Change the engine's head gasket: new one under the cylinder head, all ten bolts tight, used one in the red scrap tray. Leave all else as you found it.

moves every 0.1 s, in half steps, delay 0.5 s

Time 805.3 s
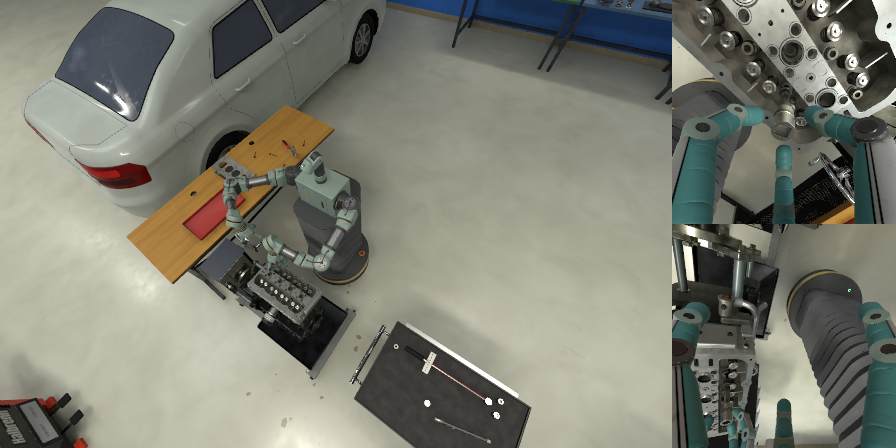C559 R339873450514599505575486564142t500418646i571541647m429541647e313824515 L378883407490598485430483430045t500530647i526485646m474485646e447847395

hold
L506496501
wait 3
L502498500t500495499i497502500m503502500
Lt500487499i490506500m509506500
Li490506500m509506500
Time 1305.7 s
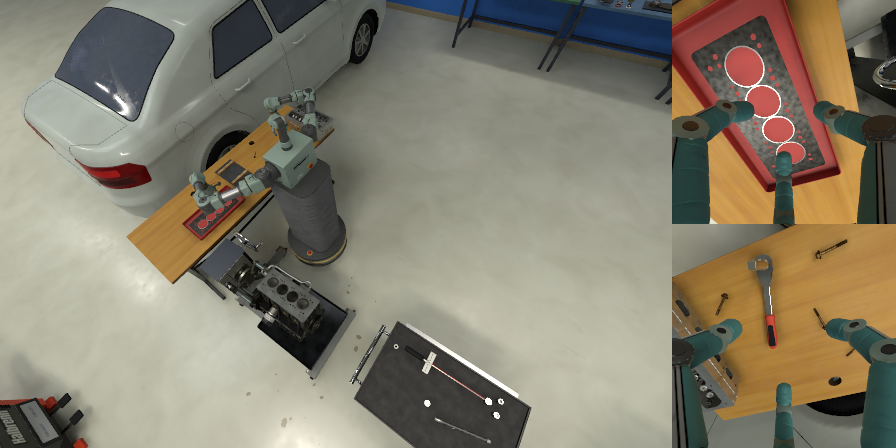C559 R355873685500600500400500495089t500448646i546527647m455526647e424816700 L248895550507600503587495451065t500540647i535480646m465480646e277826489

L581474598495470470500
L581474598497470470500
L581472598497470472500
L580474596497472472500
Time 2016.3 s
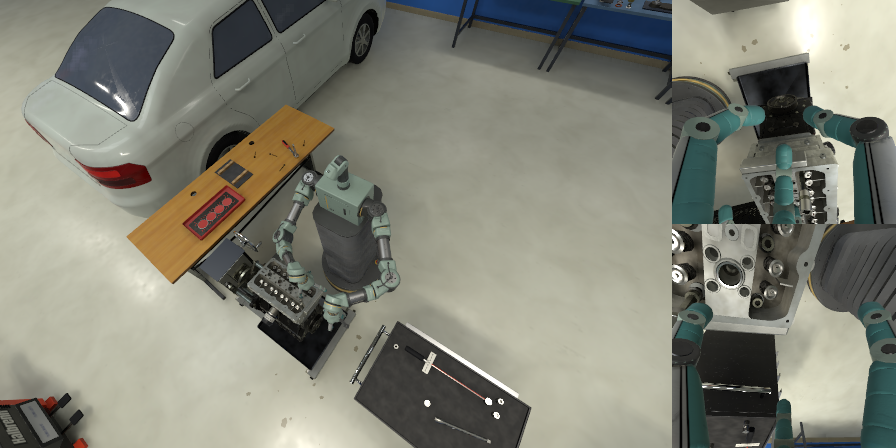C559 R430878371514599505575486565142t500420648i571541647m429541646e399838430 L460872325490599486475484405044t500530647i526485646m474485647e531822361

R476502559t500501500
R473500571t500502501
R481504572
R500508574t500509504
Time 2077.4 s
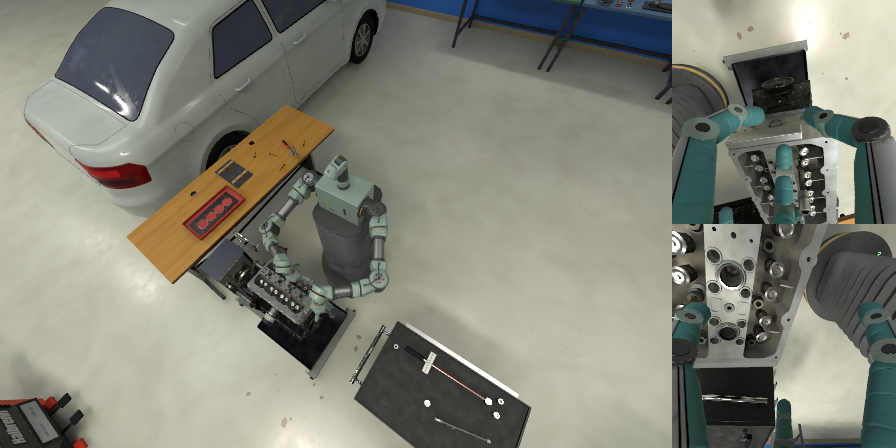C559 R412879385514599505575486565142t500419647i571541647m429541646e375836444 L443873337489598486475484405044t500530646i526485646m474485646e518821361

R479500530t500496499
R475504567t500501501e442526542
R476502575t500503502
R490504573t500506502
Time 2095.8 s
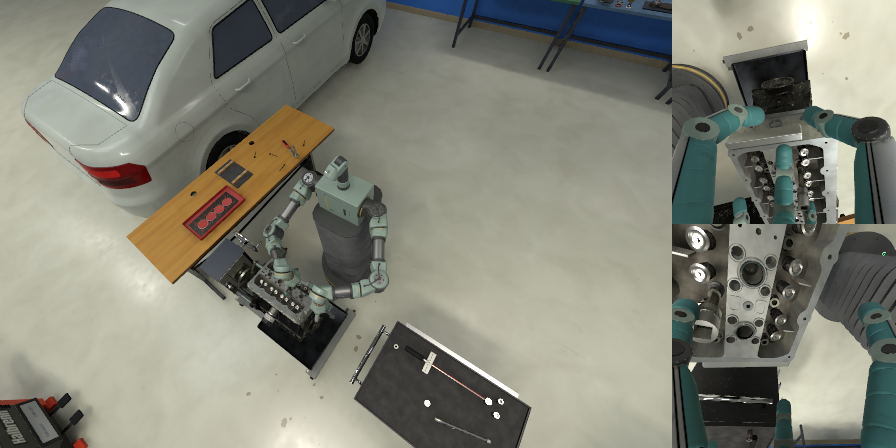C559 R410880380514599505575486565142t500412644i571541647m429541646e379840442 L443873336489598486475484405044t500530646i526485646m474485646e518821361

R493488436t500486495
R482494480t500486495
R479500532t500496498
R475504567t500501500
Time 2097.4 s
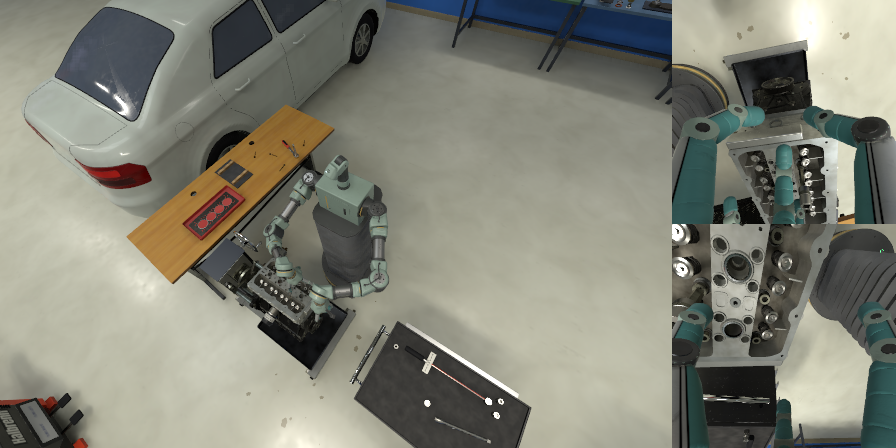C559 R414880379515599506576485564142t500427650i571541647m429541646e383839438 L443873336489598486475484405044t500530646i526485646m474485646e518821361

R475504573
R490506573t500505502
R507508568t500510504
R519502524t500509503
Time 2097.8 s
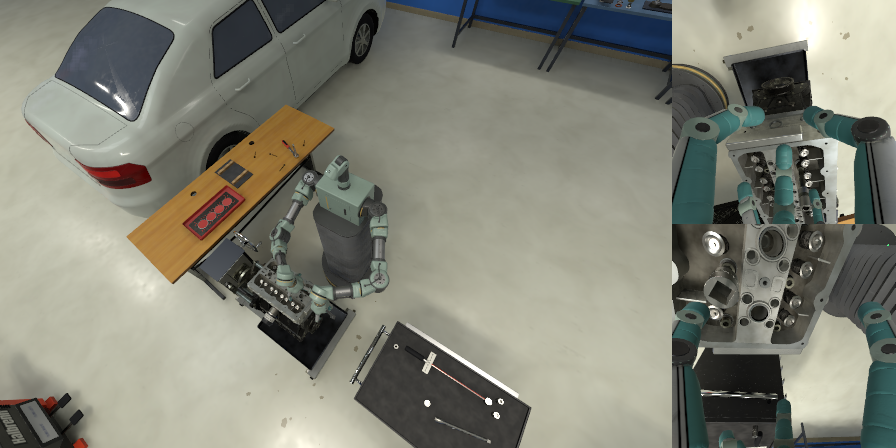C559 R414879370514599507575485564142t500416646i571541647m429541646e388838435 L443873336489598486475484404044t500530646i526485646m474485646e518821361

R519494474t500502501
R522490439t500499500
R519490436
R511488432t500492497
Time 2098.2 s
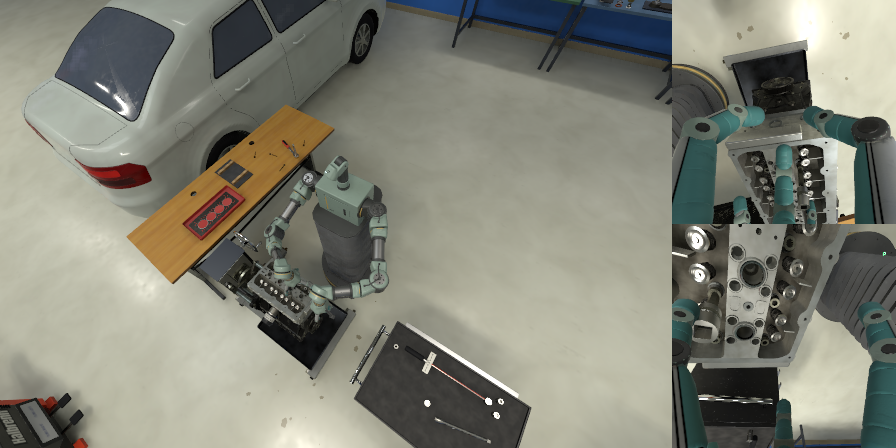C559 R410880380514599505575486565142t500412644i571541647m429541646e380841441 L443873336489598486475484405044t500530646i526485646m474485646e518821361

R493490436t500485495
R482496478t500485494
R479502530t500495498
R475502567t500501500
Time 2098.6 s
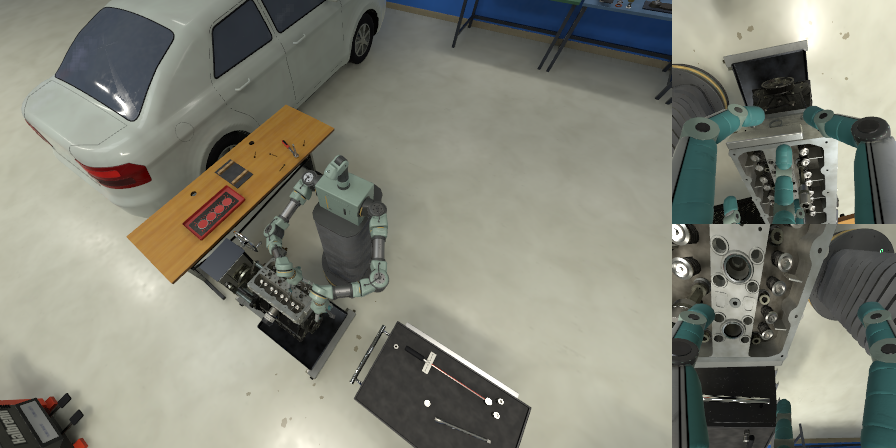C559 R414880379515599506576485564141t500429650i571541647m429541646e384840438 L443873337489598486475484405044t500530646i526485646m474485646e518821361

R476502575t500503502e442528546
R490504573t500505502
R507508572t500510505
R513506551t500509503
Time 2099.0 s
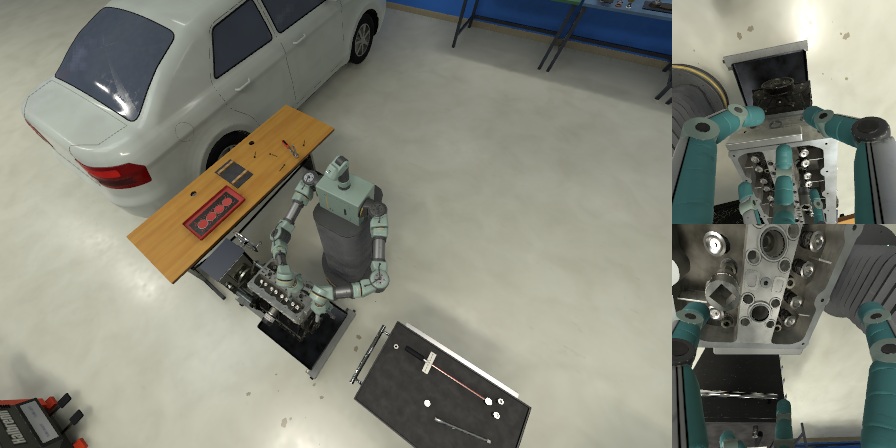C559 R415879369515599507575485564142t500416646i571541647m429541646e391837433 L444873336489598486475484404044t500530646i526485646m474485646e518821361

Rt500502501
Rt500499499
R500498502
hold
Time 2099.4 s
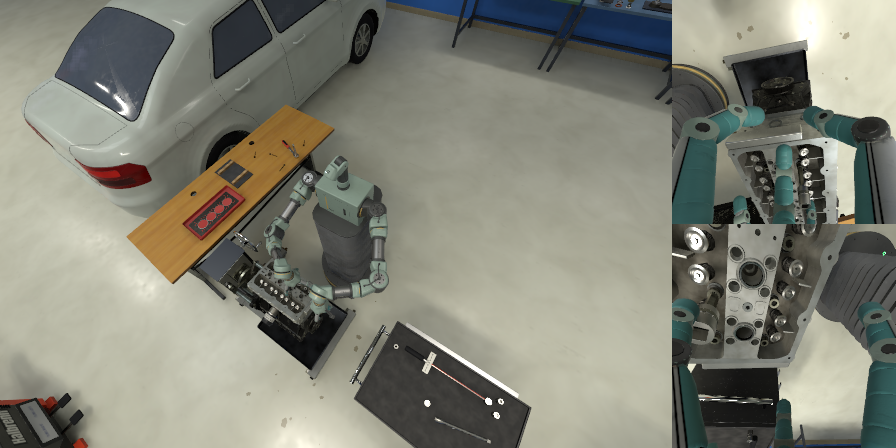C559 R410880380514599505575486565142t500413644i571541647m429541646e380841442 L443873336489598486475484405044t500530646i526485646m474485646e518821361

R502496500
R505494475
R511490449
R517490436
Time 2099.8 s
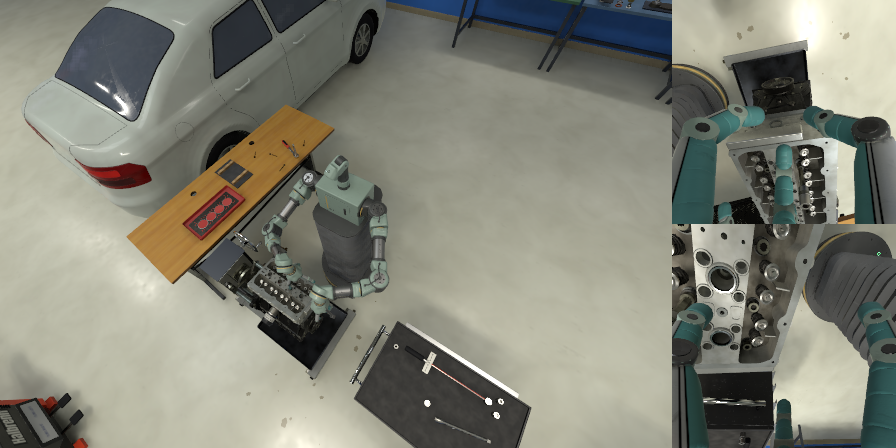C559 R412881387514599506575486565142t500419647i571541647m429541646e376843445 L443873336489598486475484405044t500530646i526485646m474485646e518821361

R520490438
R513490434t500493498
R497490434t500486496
R483496476t500486495
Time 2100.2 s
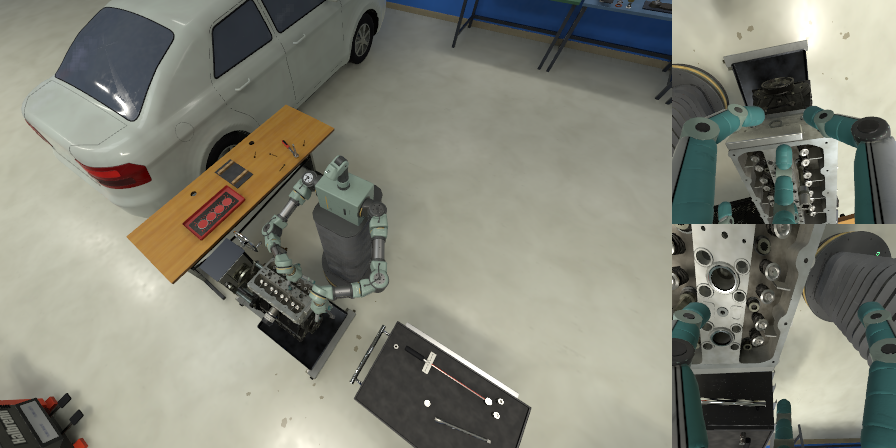C559 R412881386514599506575485564142t500418646i571541647m429541646e377842444 L443873336489598486475484405044t500530646i526485646m474485646e518821361

R479500530t500496499
R475502567t500501500
R474502575t500503501
R490504573
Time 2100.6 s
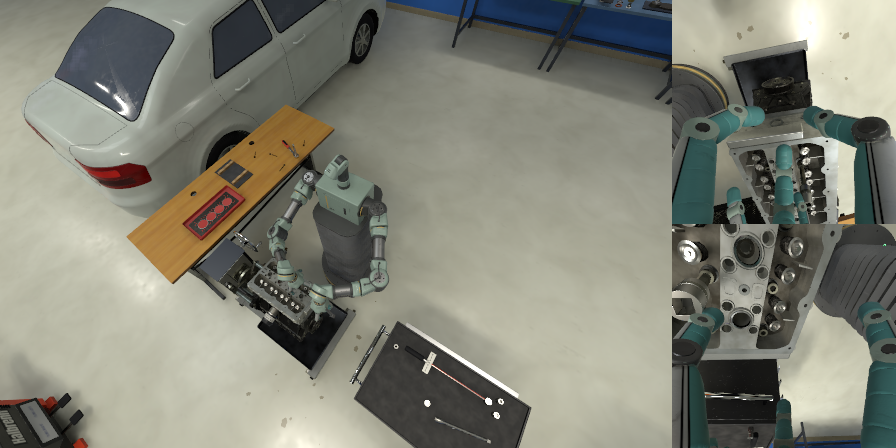C559 R416880373515599506575485564142t500423648i571541647m429541646e390838434 L444873337489598486475483405044t500530646i526485646m474485646e518821361

R507510568t500510504e464524536
R521504524t500508503e500514504
R517496474t500502501e537502472
R520490440t500499500
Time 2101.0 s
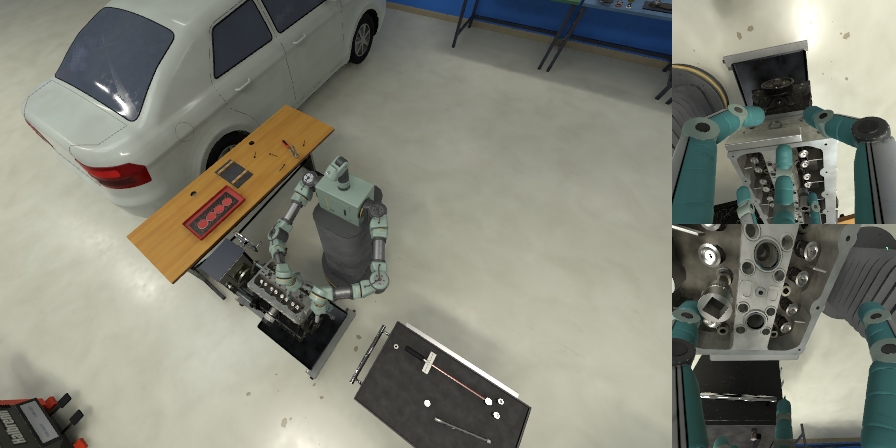C559 R412880376514599505575486565142t500411644i571541647m429541646e382840439 L443873336489598486475484405044t500530646i526485646m474485646e518821360

R519490436
R513488432t500492497
R495490436t500485495
R482496478t500485494
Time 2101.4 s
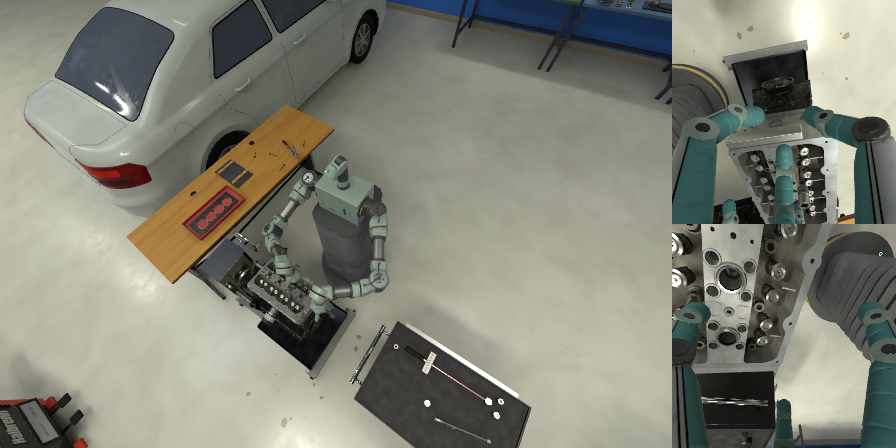C559 R412881384514599505575486565142t500420647i571541647m429541646e379842442 L443873337489598486475484405044t500530646i526485646m474485646e518821361

R479500530t500495498
R475500565t500501500
R476502575t500503502
R490504573t500505502
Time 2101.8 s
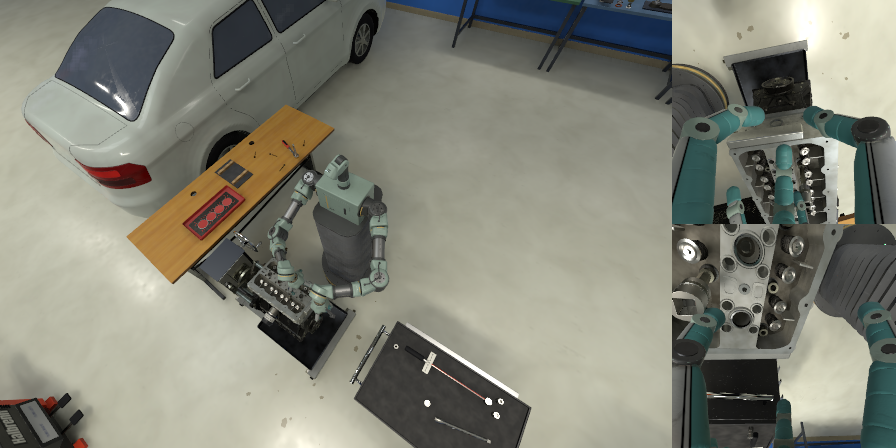C559 R416880373515599506575485564142t500424649i571541647m429541646e390839434 L444873337489598486475484405044t500530646i526485646m474485646e518821361

R509508567t500510504
R518502522t500509503
R517496472t500502501
R520492440t500499500e565494449
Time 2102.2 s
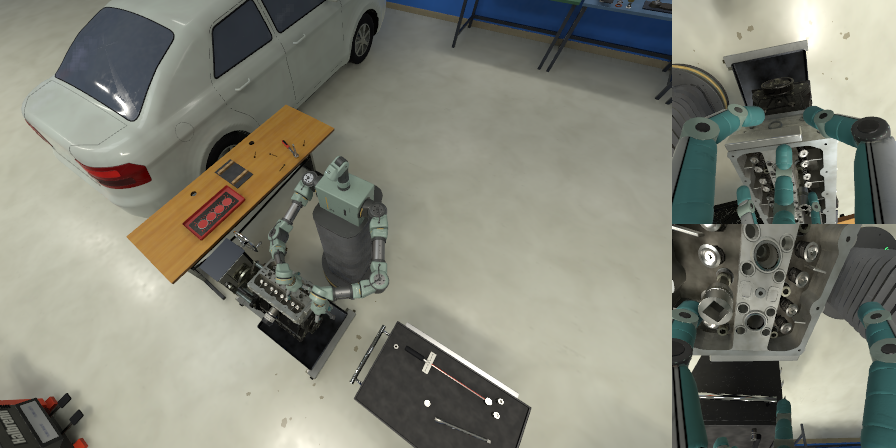C559 R413880374514599506575486565142t500413644i571541647m429541646e385840437 L443873336489598486475484405044t500530646i526485646m474485646e518821360

R521490435
R513488434t500493498
R496490438t500486495
R482496480t500487495
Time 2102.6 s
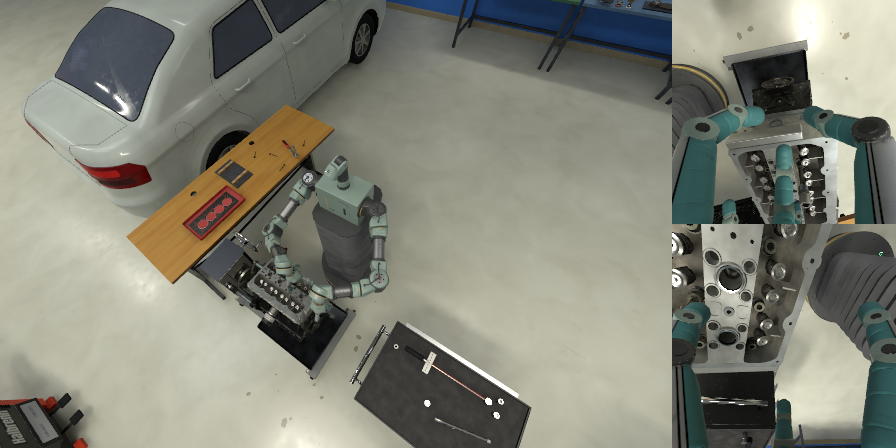C559 R412881384514599505575486565142t500420647i571541647m429541646e379842442 L443873337489598486475484405044t500530646i526485646m474485646e518821361

R481500530t500497498
R475502565t500501501
R475502573t500503501
R488506574t500504502
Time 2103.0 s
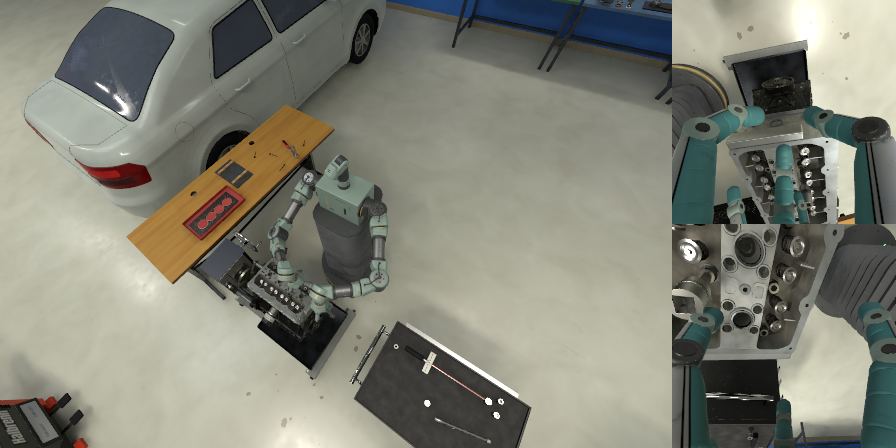C559 R416880375515599506575485564142t500426650i571541647m429541646e388841436 L444873337489598486475484405044t500530646i526485646m474485646e518821361

R507508568t500510504
R519502524t500508503
R519494472t500502501
R520490440t500499500e565492449
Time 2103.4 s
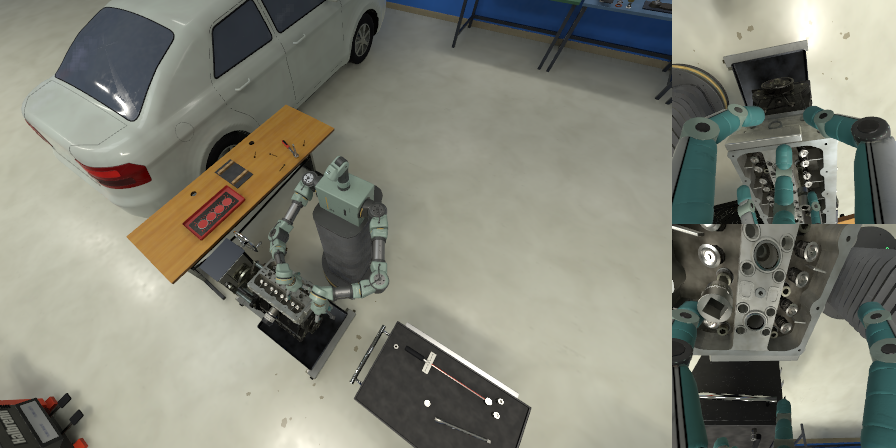C559 R413880374514599506575486565142t500414645i571541647m429541646e386840437 L443873336489598486475484405044t500530646i526485646m474485646e518821360

R521490435
R513488432t500491497
R495490436t500485494
R482496478t500485494
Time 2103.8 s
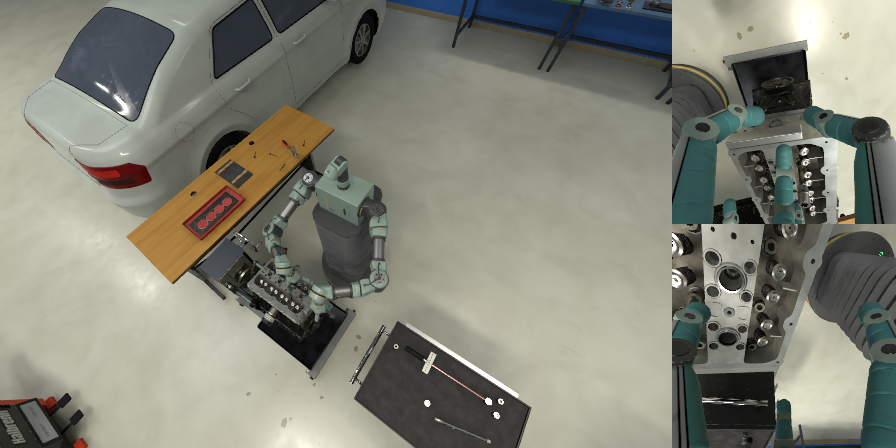C559 R412882385514599505575486565142t500419647i571541647m429541646e377843444 L443873337489598486475484405044t500530646i526485646m474485646e518821361

R479500530t500495498
R475502567t500501501
R474502575
R490506573t500505502
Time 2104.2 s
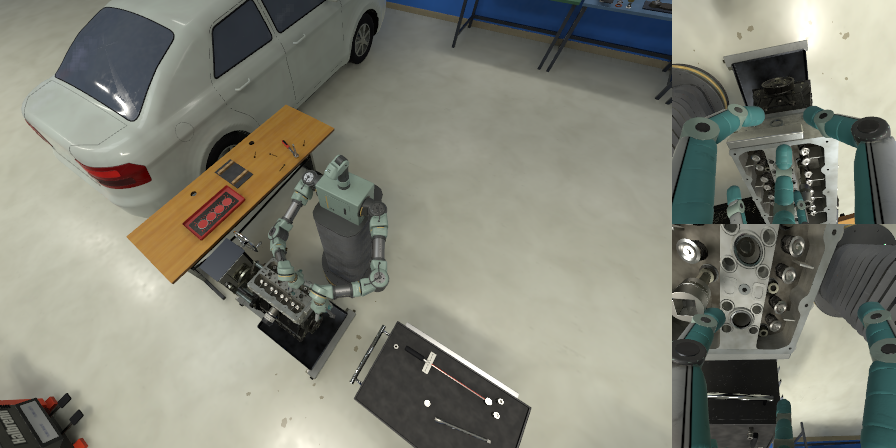C559 R416880375515599506575485564142t500428650i571541647m429541646e388841436 L444873337489598486475484405044t500530646i526485646m474485646e518821361

R509508565t500510504
R520502522t500508503
R517494472t500502501
R518492440t500499500e565494451
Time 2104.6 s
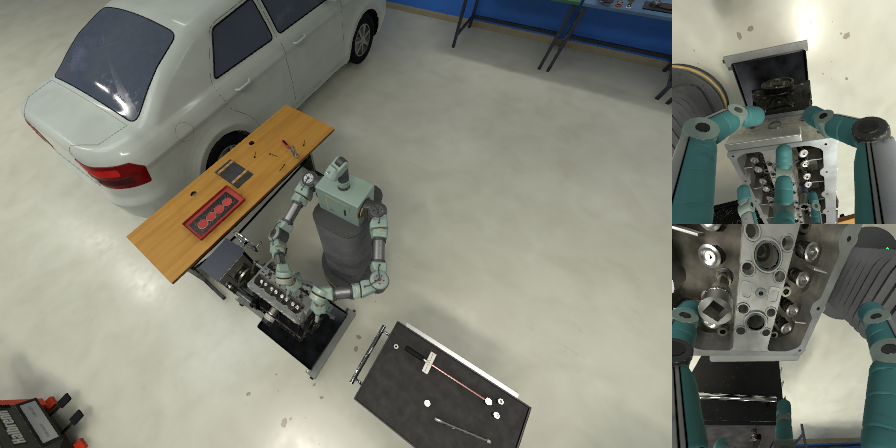C559 R413881374514599506575486565142t500413645i571541647m429541646e386841437 L443873336489598486475484405044t500530646i526485646m474485646e518821360

R519490436
R513488436t500493497
R496488438t500486495
R482496480t500487495
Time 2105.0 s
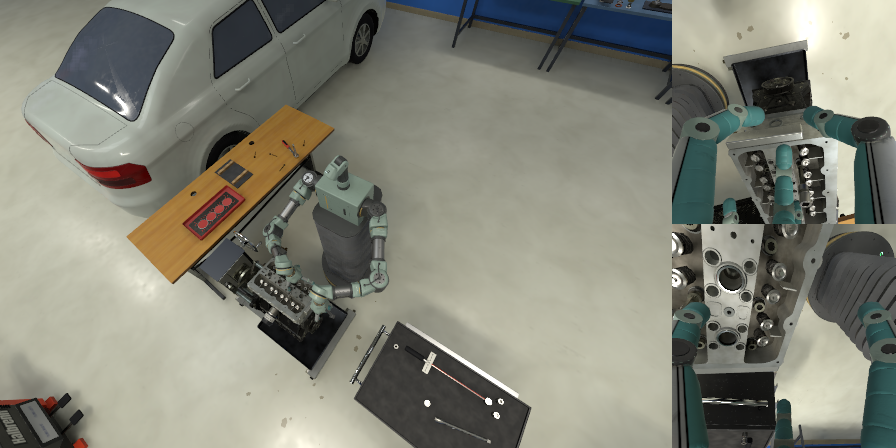C559 R412882385514599505575486565142t500419647i571541647m429541646e378843444 L443873337489598486475484405044t500530646i526485646m474485646e518821361

R481500530t500496499
R475504565t500501500
R475502573t500503501
R489504571t500505502
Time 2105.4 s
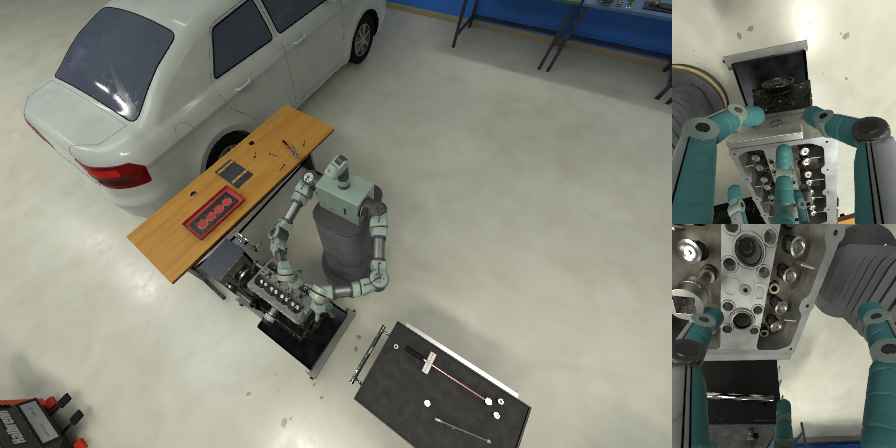C559 R416880375515599506575485564142t500426650i571541647m429541646e388841436 L444873337489598486475484405044t500530646i526485646m474485646e518821361

R507508572t500510504
R516506553t500508503
Rt500502501
Rt500499500
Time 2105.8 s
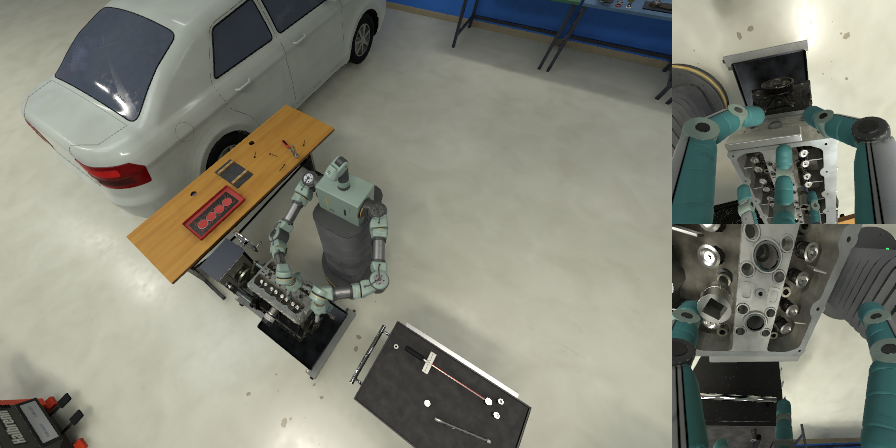C559 R413881374514599506575486565142t500413645i571541647m429541646e386841437 L443873336489598486475484405044t500530646i526485646m474485646e518821360

hold
hold
hold
hold
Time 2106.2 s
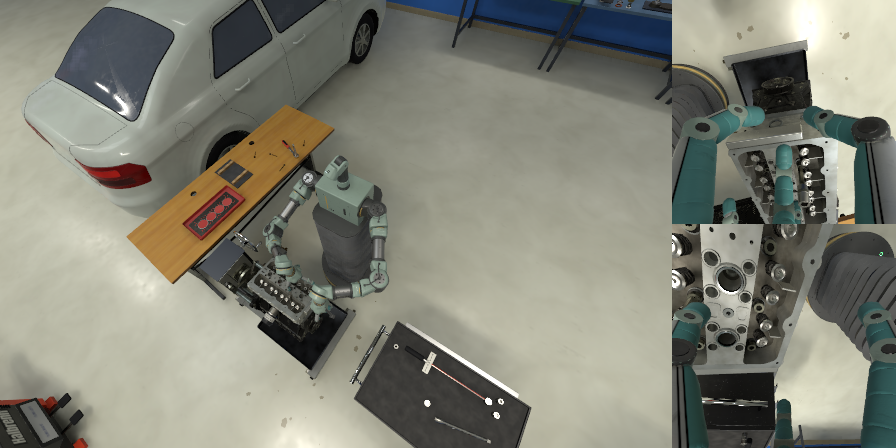C559 R412882386514599505575486565142t500419647i571541647m429541646e377844445 L443873337489598486475484405044t500530646i526485646m474485646e518821361

R503494476
R509490449
R517488432e571490444
R521490435
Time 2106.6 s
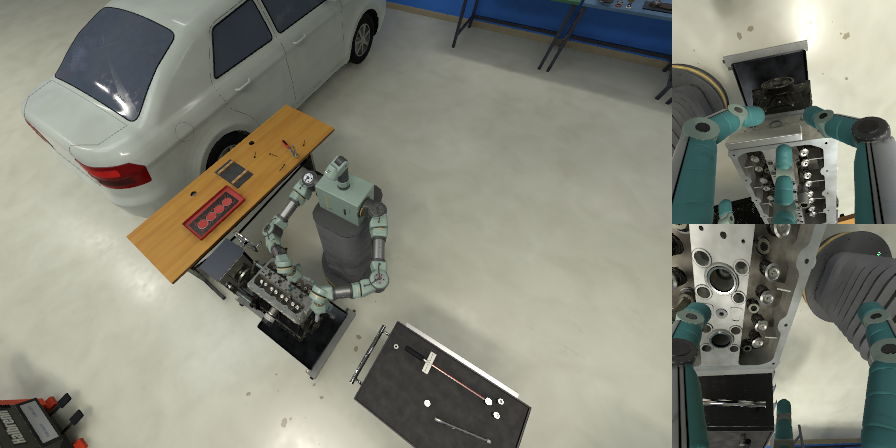C559 R412882386514599506575485564142t500419647i571541647m429541646e377844445 L443873336489598486475484405044t500530646i526485646m474485646e518821361

R517488432t500492497
R499490434t500485495
R482496478t500485494
R479500530t500495498
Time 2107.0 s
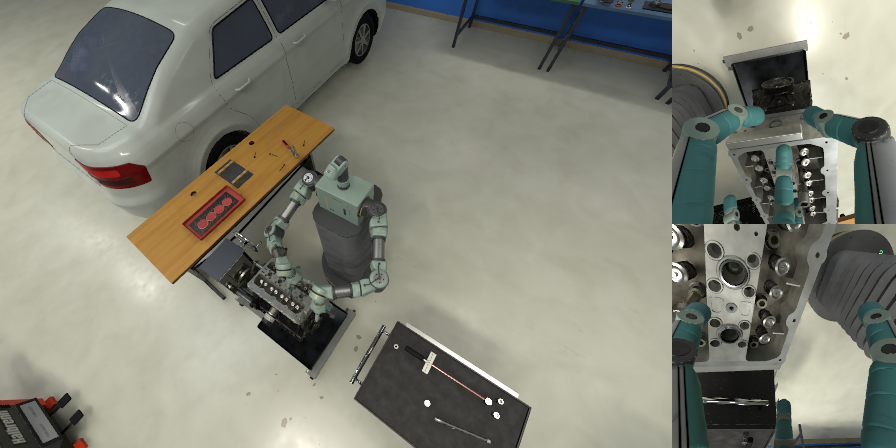C559 R413882381514599506575485564142t500421648i571541647m429541646e380843442 L443873336489598486475484405044t500530646i526485646m474485646e518821361

R473502567t500501500
R474502575
R490504573t500506502
R509508567t500510505
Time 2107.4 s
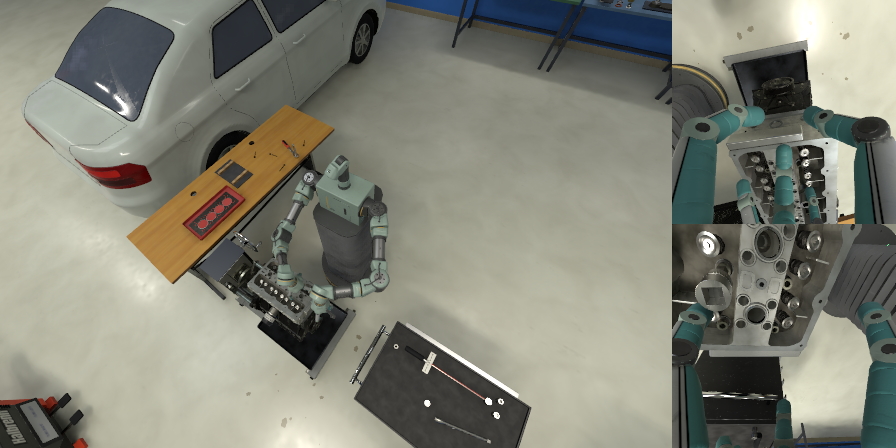C559 R415881369515599507575485564142t500416646i571541647m429541646e392840433 L444873336489598486475484404044t500530646i526485646m474485646e518821361

R521502524t500509504
R519496472t500502501e537500472
R520490440t500499499e565492449
R521490433t500498499
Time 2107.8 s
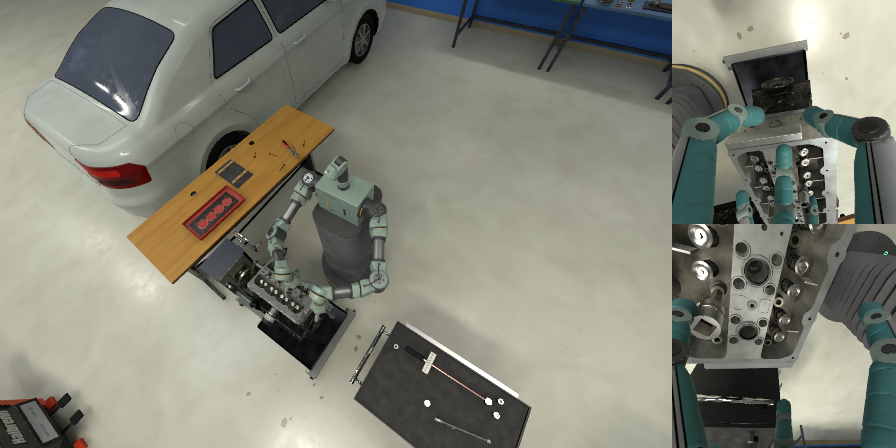C559 R410881379514599505575486565142t500410643i571541647m429541646e383842439 L443873336489598486475484405044t500530646i526485646m474485646e518821360

R511488434t500493497
R496490438t500486496
R482496480t500487496
R481500530t500497499
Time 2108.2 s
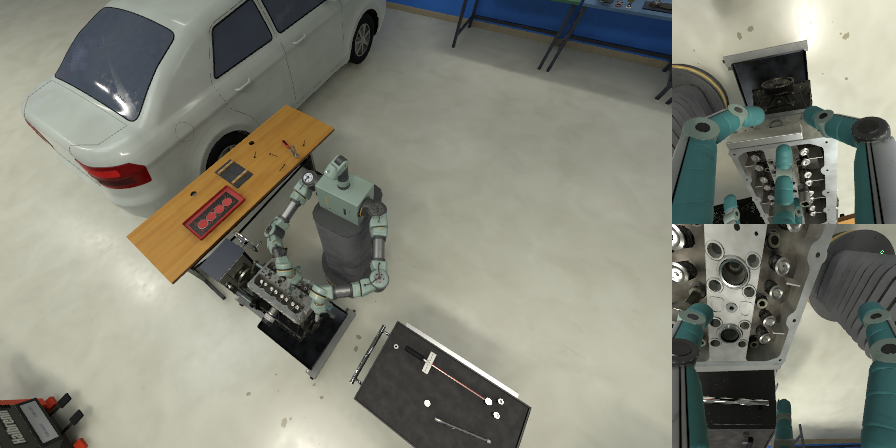C559 R413882381514599505575486564142t500421648i571541647m429541646e380844442 L443873337489598486475484405044t500530646i526485646m474485646e518821361

R475502565t500502500
R474502575t500503501e431510547
R488504574t500504502
R507508568t500509504
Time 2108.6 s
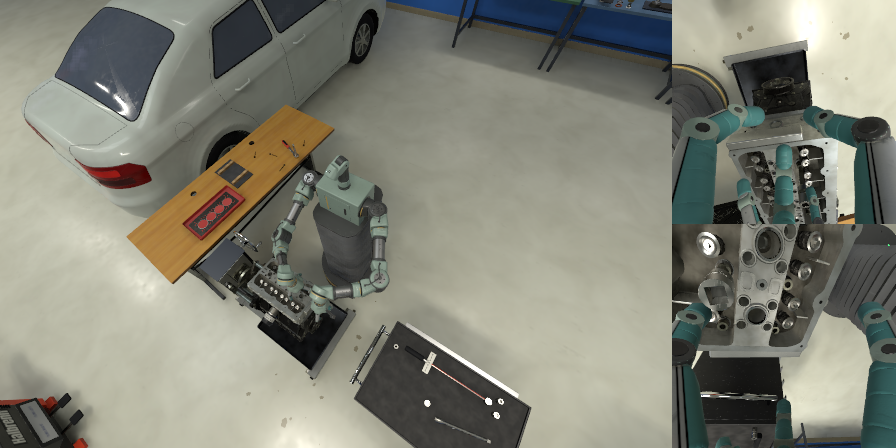C559 R415881370515599506575485564142t500417646i571541647m429541646e391841434 L444873336489598486475484405044t500530646i526485646m474485646e518821361

R519502524t500508503
R517496474t500502501
R520492440t500499500
R521490435
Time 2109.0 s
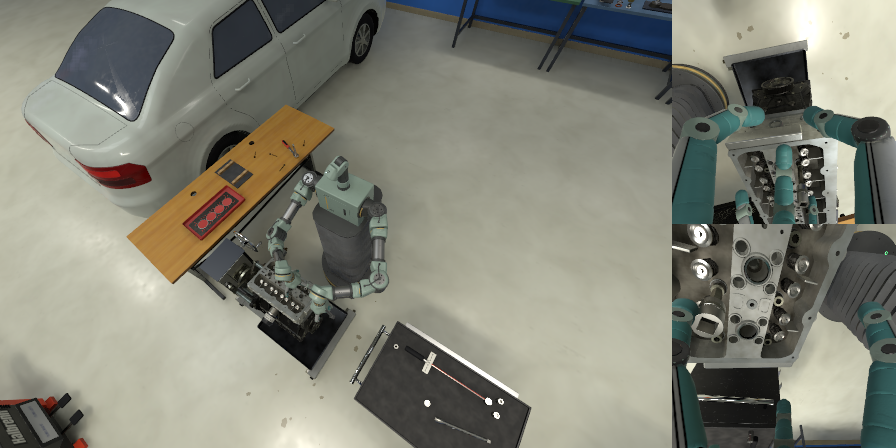C559 R410881378514599505575486565142t500411643i571541647m429541646e383843439 L443873336489598486475484405044t500530646i526485646m474485646e518821360

R515488432t500493497
R495488436t500487495
R482494478t500487495
R479500530t500496498
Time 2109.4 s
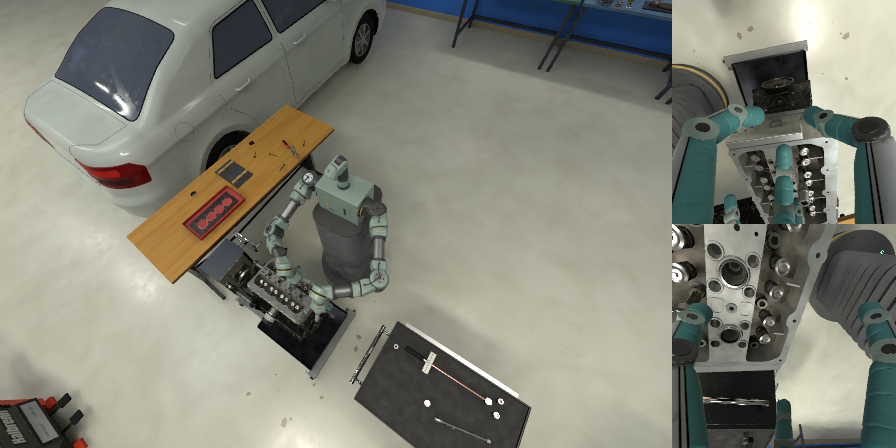C559 R413882380514599506576485564142t500424649i571541647m429541646e382842441 L443873337489598486475484405044t500530646i526485646m474485646e518821361

R475502565t500501500
R475504573t500503501
R490506573
R509508567t500510505 L502496504500494500500
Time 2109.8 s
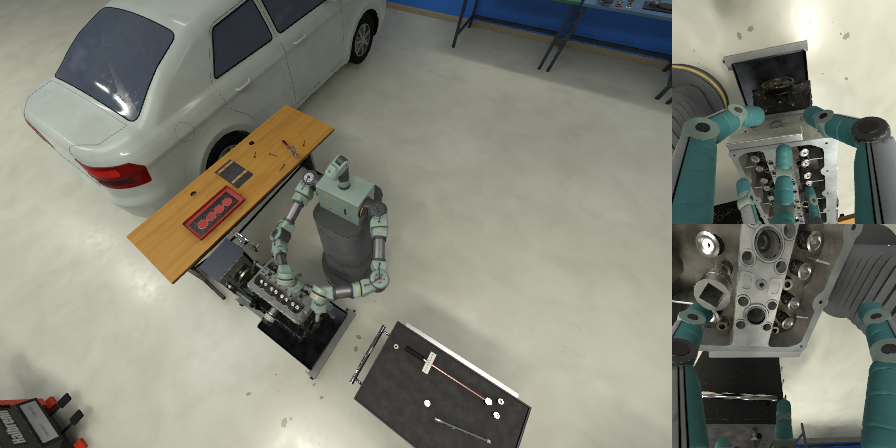C559 R415881369515599507575485564142t500416646i571541647m429541646e391839433 L444873336489598486475484404044t500530646i526485646m474485646e518821361

R521502524t500510504e500512504 L502498502505460506500
R519494474t500503501e537500472 L502498502509420511500
R520490440t500499500e565494451 L500498500512388517500
R519490436 L500498500514378517500
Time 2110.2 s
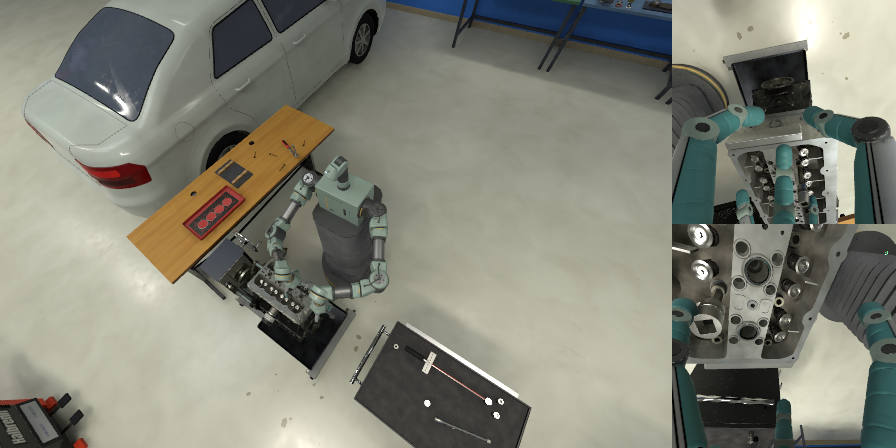C559 R410882380514599505575486565142t500412644i571541647m429541646e380842442 L443873336489598486475484405044t500530646i526485646m474485646e518821360

R511488434t500492497 L500498502514376517500
R496490438t500486495 L500498500514376517500
R482496480t500486495 L498500500514376517500
R481500530t500496498 L498496504512376517500
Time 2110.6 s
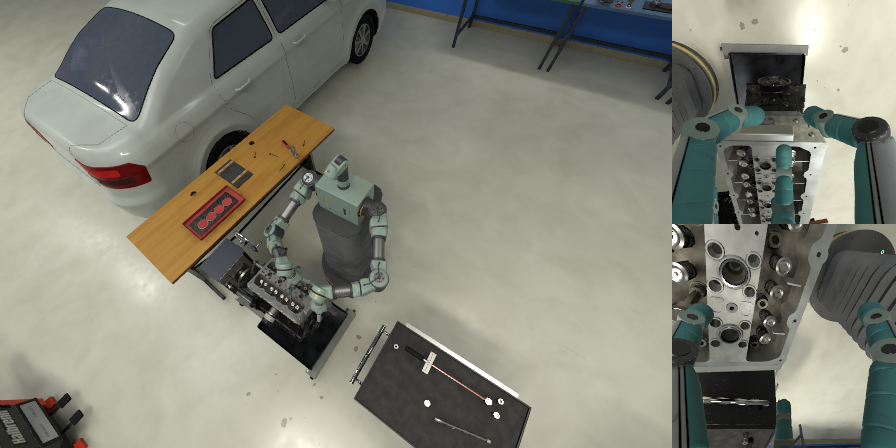C559 R414882380515599506576485564142t500425649i571541647m429541646e382843440 L443873337489598486512487402044t500530646i526485646m474485646e518819361

R475502565t500501500 L499494508512376517500
R475502573t500503501 L499492510512376517500
R487504572t500505502 L501494506512376519500
R505502572t500510504 L500496504512376519500
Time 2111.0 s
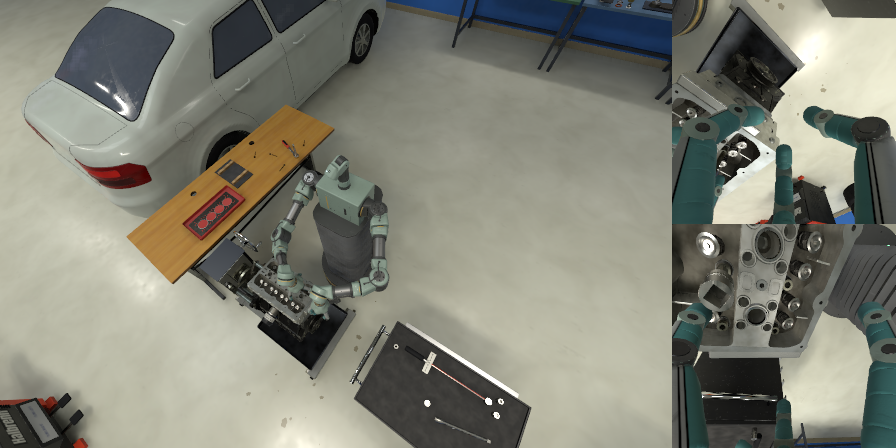C559 R415881369515599507575485564142t500416646i571541647m429541646e392839433 L444873336490599486577499436044t500530646i526485646m474485646e518815361

R512476559t500508503 L502498502512376519500
R501446544t500502501 L496498504514384517500e480474504
R464442544t500499500 L466500522509418511500
R427460554e443476548 L430500543505458506500
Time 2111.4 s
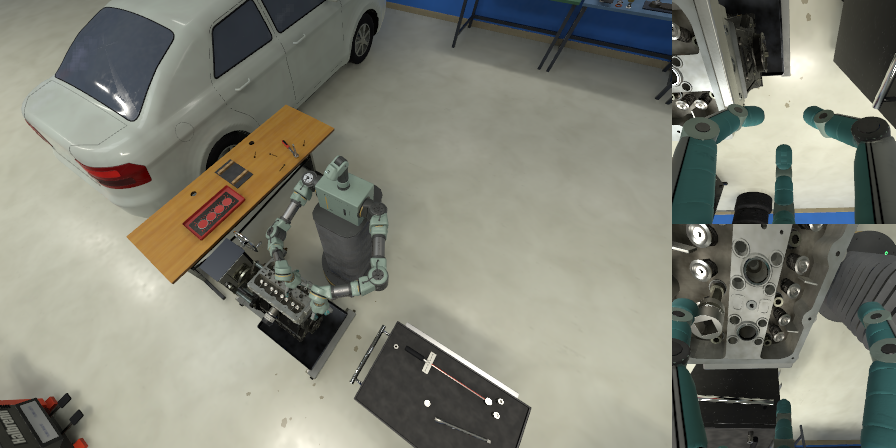C559 R410882380514599505575486565142t500413644i571541647m429541646e380843442 L443873336490598486599511505044t500530646i526485646m474485646e518810361

R401482569e431488570 L402500563
R393488574e430484578 L393500570
R393488574e434478579 L393500572
R397486571e444488578 L397502569
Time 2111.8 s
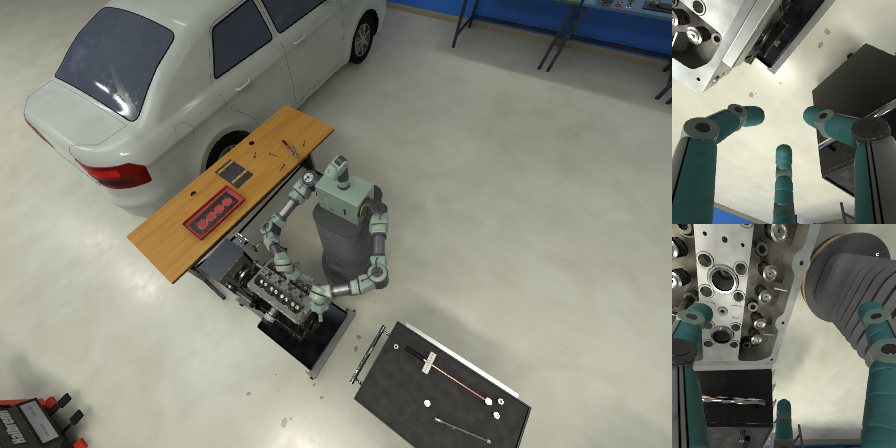C559 R411876389514599505575486565142t500419647i571541647m429541646e373838447 L442873337490598486572517567044t500530646i526485646m474485646e516805362

R399486569e450492580 L398502567
R401486569e452480581 L400500565
R399488569 L398500565
R404488564 L404502564
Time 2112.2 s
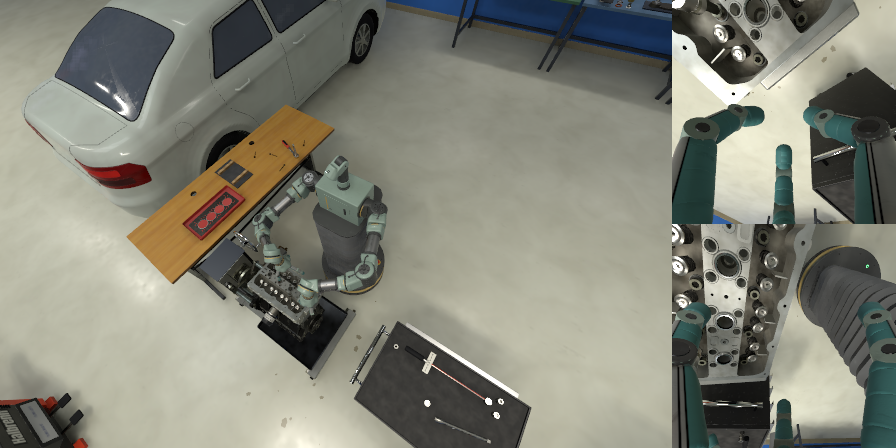C559 R395874399514599505575486565142t500419647i571541647m429541646e363836457 L427873346490599486569517571044t500530646i526485646m474485646e504804364

R433492547 L433500547
hold
hold
R508496497
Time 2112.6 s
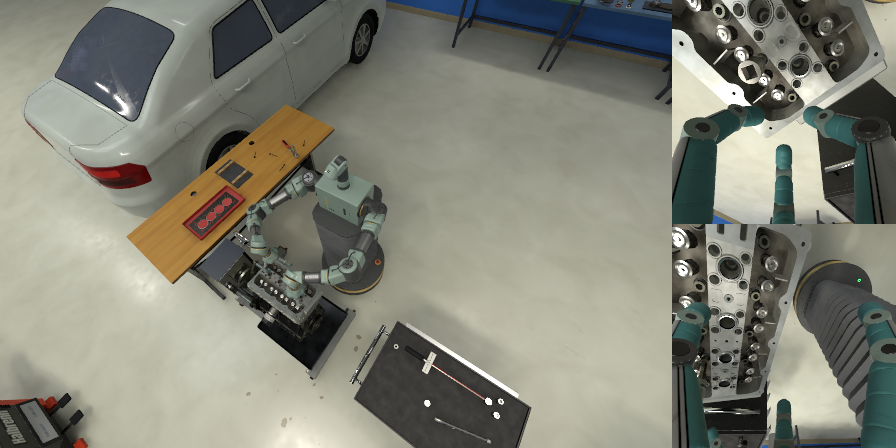C559 R375872412514599505575485565142t500419647i571541647m429541646e351832475 L407874359490599486569517571044t500530646i526485646m474485646e482805372

L506498497500500502500
hold
hold
L502510504
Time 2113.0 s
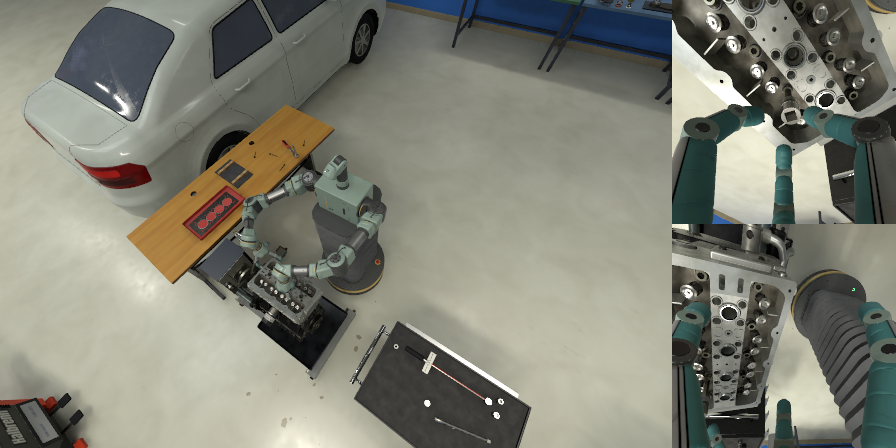C559 R366871419515599505575485565142t500419647i571541647m429541646e348831483 L397875365491599486569517571044t500530646i526485646m474485646e474806377

L504522502
L508534497
L506536495
L506536495
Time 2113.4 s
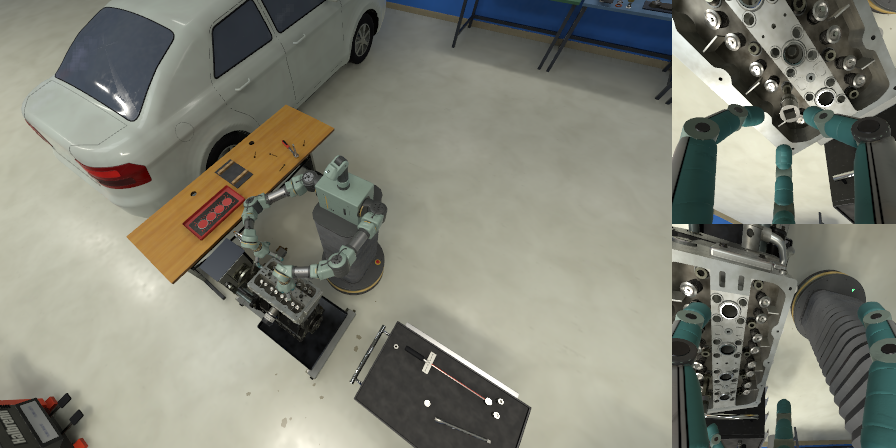C559 R367871418514599506575485565142t500419647i571541647m429541646e348831482 L398875364490598486569517571044t500530646i526485646m474485646e474806376

L504534500
L504522502
L504510502
hold
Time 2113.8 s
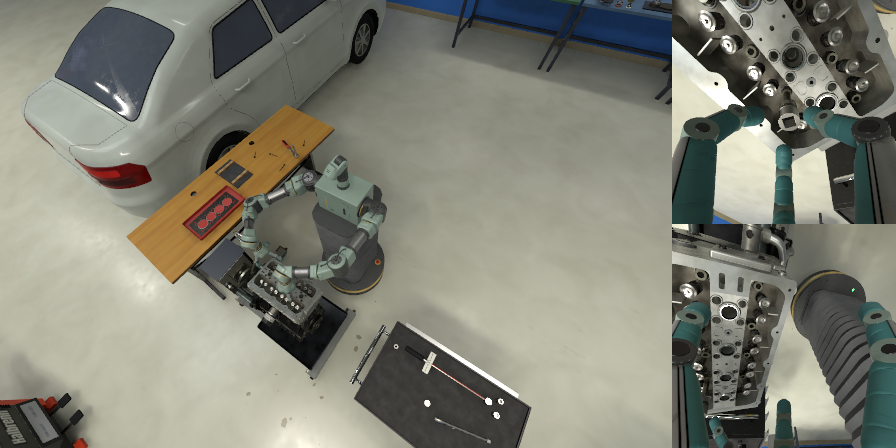C559 R366871418514599506575485565142t500419647i571541647m429541646e348831482 L398879364490598486569517571044t500530646i526485646m474485646e474808376

hold
hold
hold
hold
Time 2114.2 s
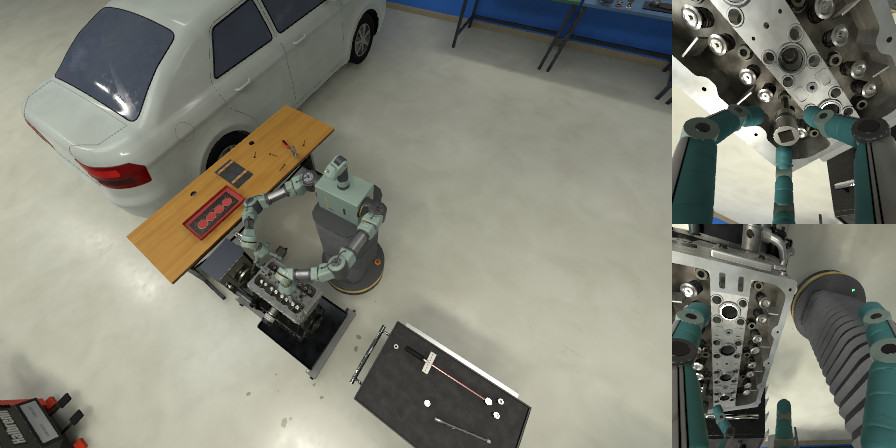C559 R366871418514599506575485565142t500419647i571541647m429541646e348831482 L398885364490598486569517571044t500530646i526485646m474485646e474812376

L504498500
L506498497
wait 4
Lt500492500i494504500m507504500
Lt500489500i491506500m510506500
